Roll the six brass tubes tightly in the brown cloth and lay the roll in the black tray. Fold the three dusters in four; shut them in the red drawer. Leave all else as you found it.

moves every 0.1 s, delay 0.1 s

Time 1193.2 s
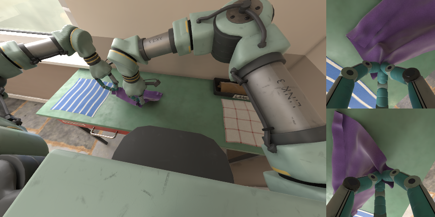C556 R475603329498599511455509411000t500494647i509505646m494502647e543525311 L438605351524597493590475465000t500508648i509496646m495501644e380545300 E510556

R509465489501494507500 L502468480500493499500
R509465489501494507500 L502469479500493499500e492488487
R509465489501493506500 L502468479500493499500e493488488
R508464489501493506500 L502469479499493500500
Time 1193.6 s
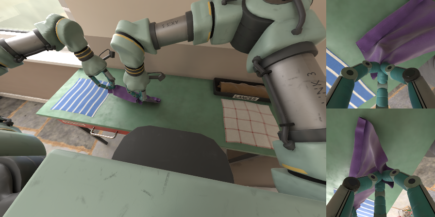C556 R477592326490599511460507409000t500494647i509505646m494502647e551519310 L439595345525597495592474472000t500508648i509496646m495501644e376542296 E510556

R508464489501494505500 L501469478499494500500
R507464489501495504500 L500470478498495500500
R506464489501495503500 L500470478498495500500
R505464489501495502500 L500470478498495500500
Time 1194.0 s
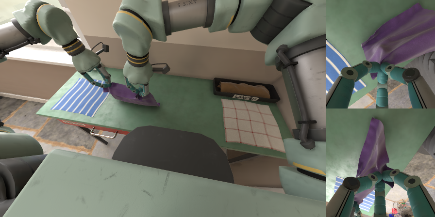C556 R479581323483598512466506406000t500494647i509505646m494502647e558513308 L439586338526596496594474479000t500508648i509496646m495501644e374539292 E510556

R505464489501495502500 L501469478498495500500
R505464489501495501500 L501470478498495500500
R505464489502495502500 L501470478498495500500
R505464489502495502500 L501470478499494500500
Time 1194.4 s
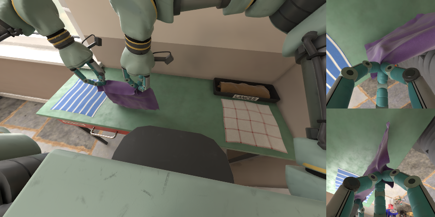C556 R478568326481597512471506404000t500494647i509505646m494502647e559505311 L436575337526596495595473485000t500508647i509496646m495501644e370534294 E510556

R505467490501496502500 L501472480499495500500
R505472491501496501500 L501476483499496500500
R504480493 L501483488499497500500
R503488496 L500490493
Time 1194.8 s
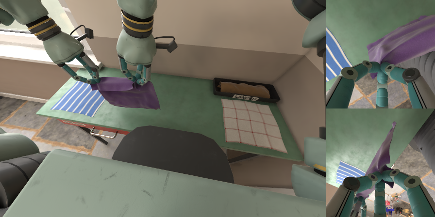C556 R479557323478597513476507403000t500494647i509505646m494502647e562500308 L436566331527596496596473490000t500508647i509496646m495501644e369532292 E510556

hold
hold
hold
hold
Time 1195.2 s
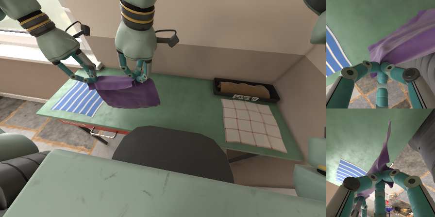C556 R479555323478597513477507403000t500494647i509505646m494502647e562498307 L436564330527596496596473492000t500508647i509496646m495501644e369532292 E510556

hold
hold
hold
hold
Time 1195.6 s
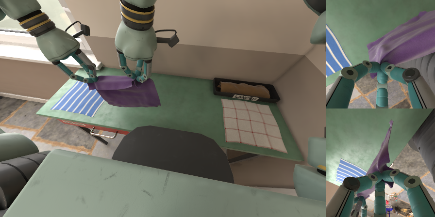C556 R479555322478597513477507403000t500494647i509505646m494502647e562498307 L436564330527596496596473492000t500508647i509496646m495501644e369532292 E510556

hold
hold
hold
hold
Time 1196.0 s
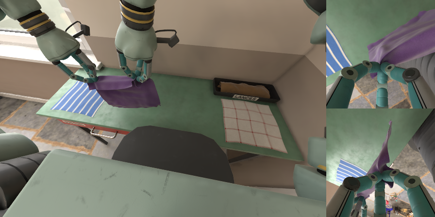C556 R479555323478597513477507403000t500494647i509505646m494502647e562498307 L436564330527596496596473492000t500508647i509496646m495501644e369532292 E510556

hold
hold
hold
R501504497 L502503497
R502510496 L503509496500500501500
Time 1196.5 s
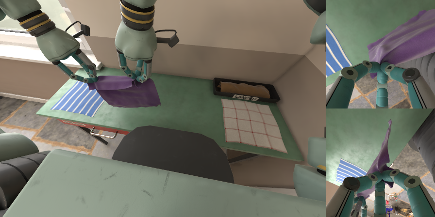C556 R479555323478597513477507403000t500494647i509505646m494502647e562498307 L436564330527596496596473492000t500508647i509496646m495501644e369532292 E510556

R504519500 L504517497500500502500
R506524506 L505522501500500503500
R508526513 L506525507
R508526519 L507525512501500502500
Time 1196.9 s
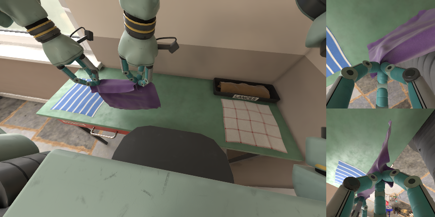C556 R480559323478597513477508403000t500494647i509505646m494502647e563501308 L437568330526597496596474492000t500508647i509496646m495501644e369533292 E510556

R508526523 L507525516
R508525526501500501500 L507524518
R508525528 L507524520
R509525528501500502500 L507523521
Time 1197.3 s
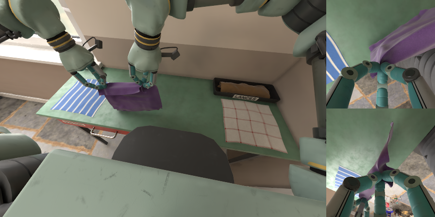C556 R482568330478597513477507403000t500494647i509505646m494502647e565507311 L438577334524597496597476492000t500508647i509496646m495501644e370535295 E510556

R509525528501500502500 L507523523
R509524528501500503500 L507522524
R508525527502500503500 L507522524
R508524528502500503500 L506522524
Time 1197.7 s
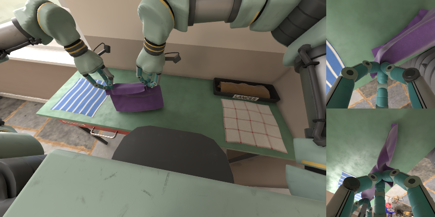C556 R487579333476596513477507403000t500494647i509505646m494502647e570516308 L443587336524597496597476492000t500508647i509496646m495501644e376539294 E510556

R508525527502500503500 L506521523e513502517
R508524528502500503500 L506521524e513503517
R508524528502501503500 L507520524
R508525528502501503500 L507520525
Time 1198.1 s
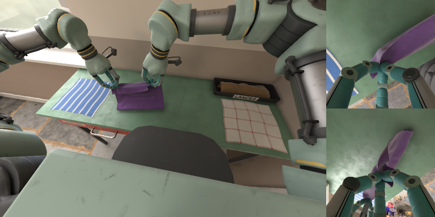C556 R489587342473595515477508403000t500494647i509505646m494502647e572523310 L445594344524597496597476492000t500508647i509496646m495501644e379541299 E510556

R508525528502501503500 L507521525
R508524528502500503500 L506520525
R508524529503501503500 L506520525
R508524529503501503500 L506519525
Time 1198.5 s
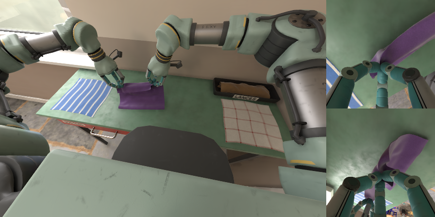C556 R491595351470594517476509403000t500494647i509505646m494502647e573531312 L447601352524597496597476492000t500508647i509496646m495501644e383543304 E510556

R507524529503501503500 L506519525
R507523529502500503500 L506518526
R507523529 L506518527
R507522529501500502500 L506517527
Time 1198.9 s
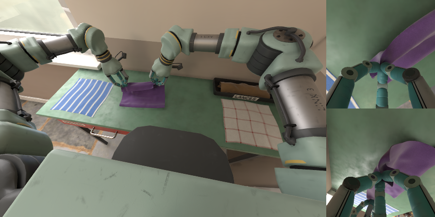C556 R493603361467592519475511404000t500494647i509505646m494502647e573539313 L449607360524597496597476492000t500508647i509496646m495501644e388545309 E510556

R507522530 L506517528
R506521530 L506516527
R505518525 L505513523
R505514520 L504510518
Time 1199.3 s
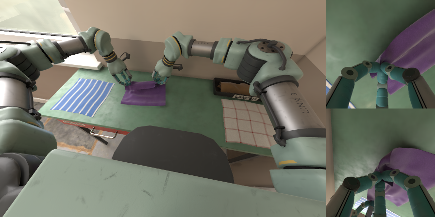C556 R495610371466592519475511404000t500494647i509505646m494502647e570546314 L450613369524597496597476492000t500508647i509496646m495501644e394548315 E510556

R503508512 L503505511
R502503505
L501499501
hold
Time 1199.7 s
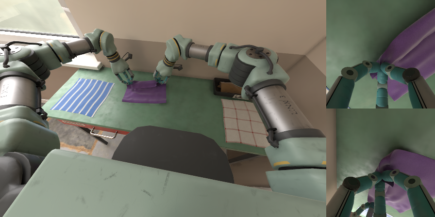C556 R496614376465592519475511404000t500494647i509505646m494502647e566549315 L451616374524597496597476492000t500508647i509496646m495501645e398550318 E510556

hold
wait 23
R500493495 L500493496
R499487490500500499500 L499487492
R498477483 L498478487
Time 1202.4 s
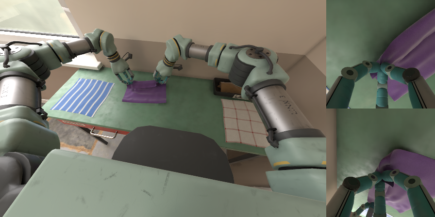C556 R496614376466592520475511404000t500494647i509505646m494502647e566549315 L451616374524597496597476492000t500508647i509496646m495501645e398550318 E510556

R497470478499500498500 L498472483
R497465475499500498500 L498468481
R496463474498499498500 L498465480
R496462473498499498500 L497465480
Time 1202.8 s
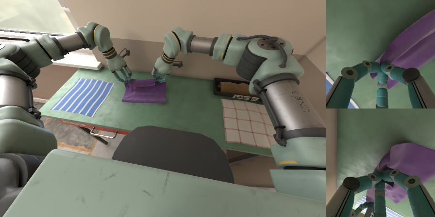C556 R495605370467593519475511404000t500494647i509505646m494502647e569543314 L450608369524597496597476492000t500508647i509496646m495501645e395546315 E510556

R496462474498499498500 L497465479
R496463473498500498500 L497465479
R496463473498500498500 L497466479
R496463473499500498500 L497466478
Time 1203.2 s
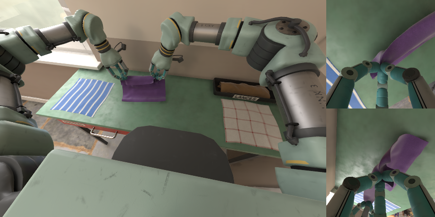C556 R494594362469594517475510404000t500494647i509505646m494502647e570534313 L449597363524597497597476492000t500508647i509496646m495501644e391541311 E510556

R496463472499499497500 L497467477
R495464472 L496468476
R494465470498499498500 L496469475
R494466470498500498500 L495470474499500500500
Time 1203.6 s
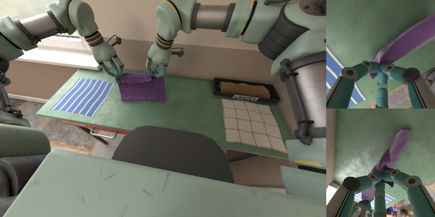C556 R492583354472595516476509403000t500494647i509505646m494502647e571524310 L448587356524597497597476492000t500508647i509496646m495501644e387537307 E510556

R494466469498500498500 L495470473
R494467469499500497500 L495471473
R494467469 L495471473
R494467469499500497500 L495471473
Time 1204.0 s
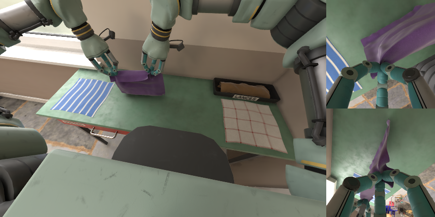C556 R490573344474595515476508403000t500494647i509505646m494502647e570516308 L446579348524597496597476492000t500508647i509496646m495501645e383534302 E510556

R494466469 L495471473
R494467469499500498500 L495472471
R494469467499499498500 L495474470
R494472466 L495477469
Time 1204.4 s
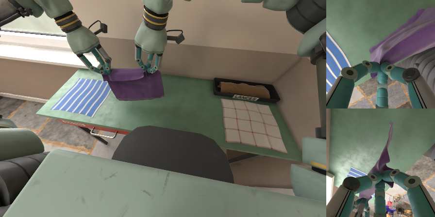C556 R488562335476596514477508403000t500494647i509505646m494502647e569508304 L444570340524597496597476492000t500508647i509496646m495501644e380531298 E510556

R493475464499500499500 L494480467
R493479462499500499500e495480488 L494483466
R493482461 L494485465
R494485465 L495488469
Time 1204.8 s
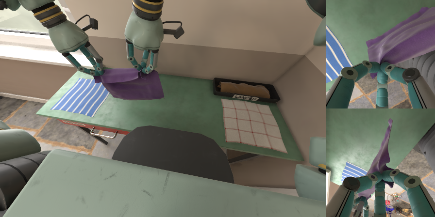C556 R485555324478597513477508403000t500494647i509505646m494502647e567501301 L442564330524597496597476492000t500508647i509496646m495501644e376530293 E510556

R495488471 L496490475
R498493481 L497494484
hold
R501498496
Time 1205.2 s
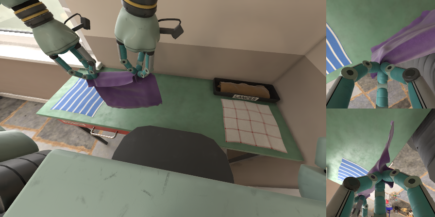C556 R481549322478597513477508403000t500494647i509505646m494502647e564494304 L438559329524597496597476492000t500508647i509496646m495501644e371528294 E510556

L501498498
hold
hold
hold
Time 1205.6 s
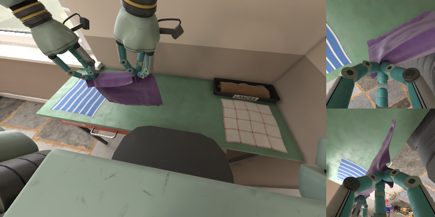C556 R481549321478597513478507403000t500494647i509505646m494502647e564494304 L438559328524597496597476492000t500508647i509496646m495501644e371528293 E510556

hold
hold
hold
hold
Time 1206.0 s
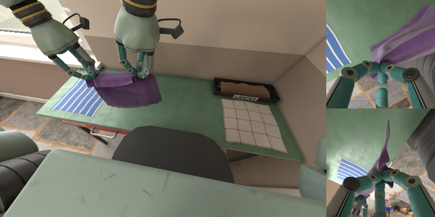C556 R481549321478597513478507403000t500494647i509505646m494502647e564494304 L438559328524597496597476492000t500508647i509496646m495501644e371528294 E510556

hold
hold
hold
hold
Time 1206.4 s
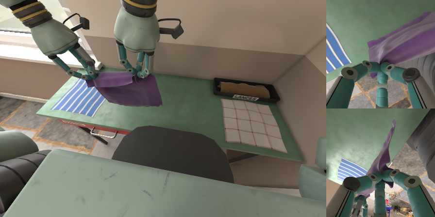C556 R481549321478597513478507403000t500494647i509505646m494502647e564494304 L438559328524597496597476492000t500508647i509496646m495501644e371528294 E510556

hold
hold
hold
hold
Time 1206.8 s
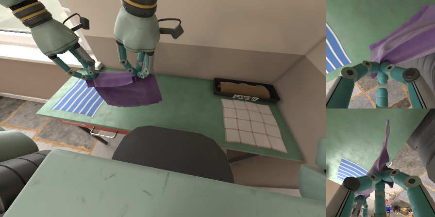C556 R481549321478597513478507403000t500494647i509505646m494502647e564494304 L438559328524597496597476492000t500508647i509496646m495501644e371528294 E510556

hold
hold
hold
hold
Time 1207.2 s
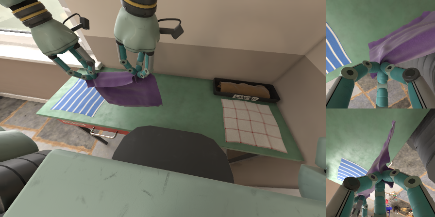C556 R481549321478597513478507403000t500494647i509505646m494502647e564494304 L438559328524597496597476492000t500508647i509496646m495501644e371528294 E510556

hold
hold
hold
hold
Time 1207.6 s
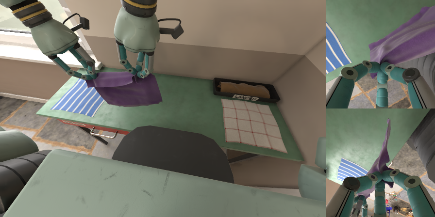C556 R481549321478597513478507403000t500494647i509505646m494502647e564494304 L438559328524597496597476492000t500508647i509496646m495501644e371528294 E510556

hold
hold
hold
hold
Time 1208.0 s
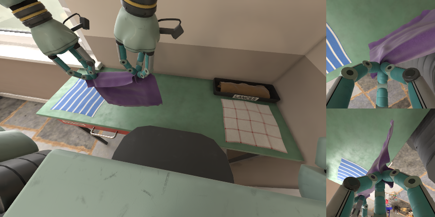C556 R481549321478597513478507403000t500494647i509505646m494502647e564494304 L438559328524597496597476492000t500508647i509496646m495501644e371528294 E510556

hold
B497500500
B485500500
B468500500
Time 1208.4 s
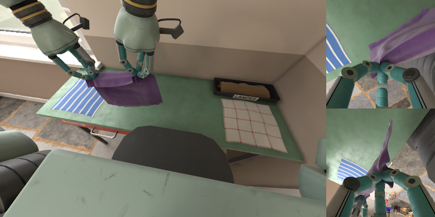C556 R481549321478597512478507403000t500494647i509505646m494502647e564494303 L438559328524597496597476492000t500508647i509496646m495501644e371528293 E510556

B454500501
B447500501
B449500501
B459500500
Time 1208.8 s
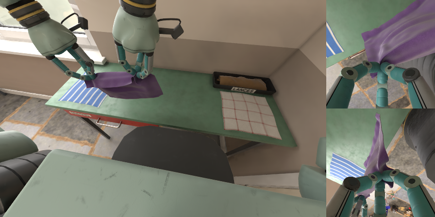C556 R479551314478597513479508403000t500494647i509505646m494502647e562496301 L436561321524597497597476493000t500508647i509496646m495501644e369531289 E510556

B477500500
hold
hold
hold
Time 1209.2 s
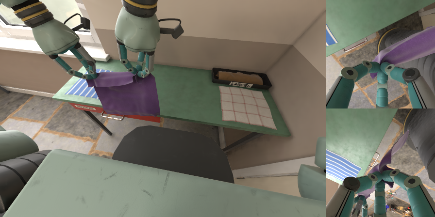C556 R478554320478597513477508403000t500494647i509505646m494502647e560500302 L435564327524597496597476492000t500508647i509496646m495501644e368533293 E510556

hold
hold
hold
hold
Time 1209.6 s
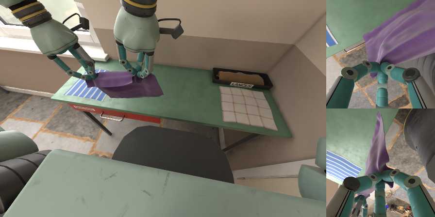C556 R485550315478597513478508403000t500494647i509505646m494502647e567495298 L441560322524597496597476492000t500508647i509496646m495501644e374529287 E510556

hold
hold
hold
hold
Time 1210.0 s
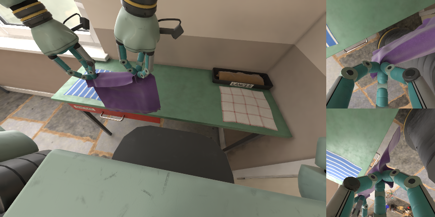C556 R485551316478597512478507403000t500494647i509505646m494502647e567495298 L441560323524597496597476492000t500508647i509496646m495501644e374529287 E510556

hold
hold
hold
hold
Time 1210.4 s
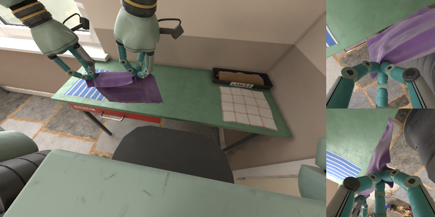C556 R485550316478597513478508403000t500494647i509505646m494502647e567495298 L441560323524597496597476492000t500508647i509496646m495501644e374529288 E510556

hold
hold
hold
hold
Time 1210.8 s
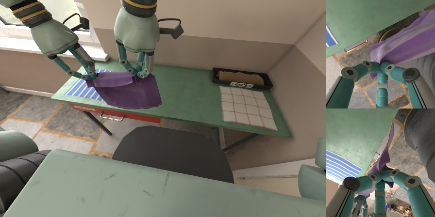C556 R485551316478597512478507403000t500494647i509505646m494502647e567495298 L441560323524597496597476492000t500508647i509496646m495501644e374529288 E510556

hold
hold
hold
hold
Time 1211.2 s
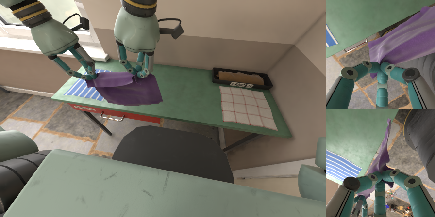C556 R485551316478597512478507403000t500494647i509505646m494502647e567495298 L441560323524597496597476492000t500508647i509496646m495501644e374529288 E510556

hold
hold
hold
hold
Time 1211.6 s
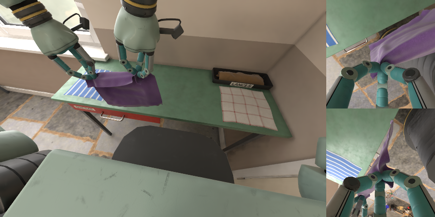C556 R485551316478597512478507403000t500494647i509505646m494502647e567495298 L441560323524597496597476492000t500508647i509496646m495501644e374529288 E510556

hold
hold
hold
hold
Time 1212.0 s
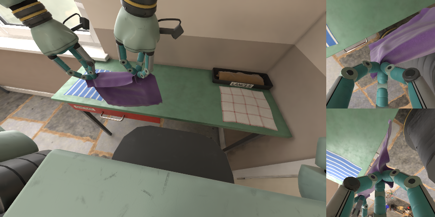C556 R485551316478597512478507403000t500494647i509505646m494502647e567495298 L441560323524597496597476492000t500508647i509496646m495501644e374529288 E510556

hold
hold
hold
hold
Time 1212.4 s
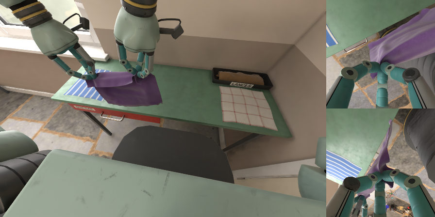C556 R485551316478597512478507403000t500494647i509505646m494502647e567495298 L441560323524597496597476492000t500508647i509496646m495501644e374529288 E510556

hold
hold
hold
hold
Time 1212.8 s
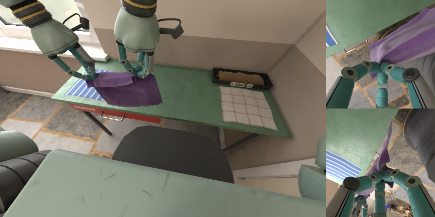C556 R485551316478597512478507403000t500494647i509505646m494502647e567495298 L441560323524597496597476492000t500508647i509496646m495501644e374529288 E510556

hold
hold
hold
R501505498 L501504498
R501512497 L501510497
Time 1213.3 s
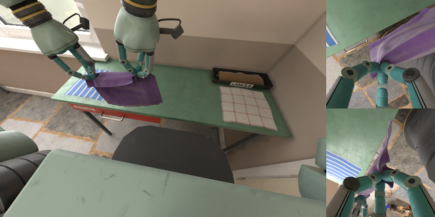C556 R485551316478597512478507403000t500494647i509505646m494502647e567495298 L441560323524597496597476492000t500508647i509496646m495501644e374529288 E510556

R502523496 L501520496
R502531495 L501527495
R502537494 L502533495
R502539494 L502535495
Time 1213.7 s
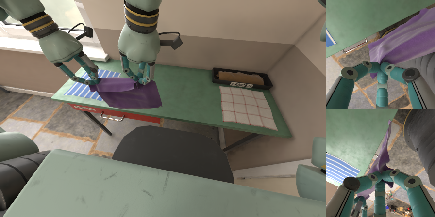C556 R485558315478597513478508403000t500494647i509505646m494502647e568498300 L442567322524597496597476492000t500508647i509496646m495501644e373532287 E510556

R502539495 L502535495
R502539496 L501535495
R502539498 L502535495
R502538500 L502534497
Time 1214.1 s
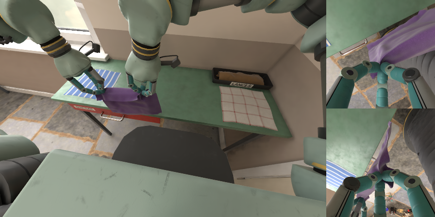C556 R485571314478597512478508403000t500494647i509505646m494502647e568504304 L442578321524597496597476492000t500508647i509496646m495501644e372537285 E510556

R503534507 L502533501
R504528514 L503530505
R506519523 L504523513
R507512530 L505516520
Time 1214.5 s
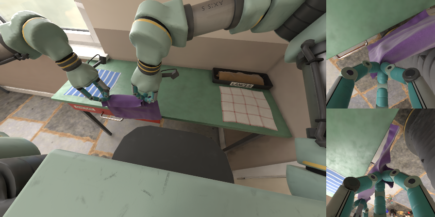C556 R486581316478597512478507403000t500494647i509505646m494502647e568511307 L442589321524597496597476492000t500508647i509496646m495501644e371541285 E510556

R509507536 L506509527
R509506538 L507505531
R509506539501500501500 L508504533e515495523
R509508538 L508504534
